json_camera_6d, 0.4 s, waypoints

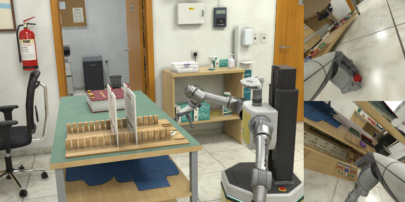R 211 174 2182, 4 97 23, -100 3 5, 104, tips 9 -10 133, 25 112 135, 7 113 135, -11 113 131. L 408 923 1788, 4 97 23, 80 11 -58, 23, tips 14 -26 135, 26 -65 136, 7 -64 135, -11 -43 71. Base. Camera 1333, -3 -97 -23
{"right": {"position": [0.211, 0.174, 2.182], "rotation": [-0.043, 0.228, -0.973, -0.998, 0.026, 0.050], "gripper": 0.104, "thumb": [0.009, -0.010, 0.133], "index": [0.025, 0.112, 0.135], "middle": [0.007, 0.113, 0.135], "ring": [-0.011, 0.113, 0.131]}, "left": {"position": [0.408, 0.923, 1.788], "rotation": [0.593, -0.203, 0.779, 0.804, 0.107, -0.585], "gripper": 0.023, "thumb": [0.014, -0.026, 0.135], "index": [0.026, -0.065, 0.136], "middle": [0.007, -0.064, 0.135], "ring": [-0.011, -0.043, 0.071]}, "base": [0.000, 0.000, 0.000]}

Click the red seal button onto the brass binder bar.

{"right": {"position": [0.211, 0.174, 2.182], "rotation": [-0.043, 0.228, -0.973, -0.998, 0.026, 0.050], "gripper": 0.104, "thumb": [0.009, -0.010, 0.133], "index": [0.025, 0.112, 0.135], "middle": [0.007, 0.113, 0.135], "ring": [-0.011, 0.113, 0.131]}, "left": {"position": [0.410, 0.928, 1.789], "rotation": [0.596, -0.202, 0.777, 0.802, 0.109, -0.587], "gripper": 0.005, "thumb": [0.017, -0.048, 0.129], "index": [0.024, -0.057, 0.133], "middle": [0.006, -0.055, 0.132], "ring": [-0.011, -0.043, 0.066]}, "base": [0.000, 0.000, 0.000]}
